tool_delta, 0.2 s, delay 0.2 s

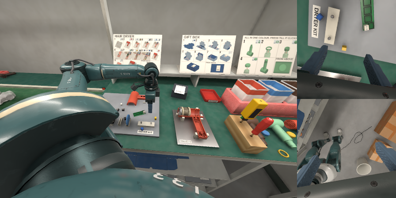R 394 148 -139, 0 100 0, 68 0 -73, 110. L 13 390 420, 1 100 0, 8 0 100, 72. Base. Head 47 39. Camera 522, 0 63 78, 100 0 0

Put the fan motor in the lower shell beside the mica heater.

R500500500500500500500 L600482499501501501500 B500500500
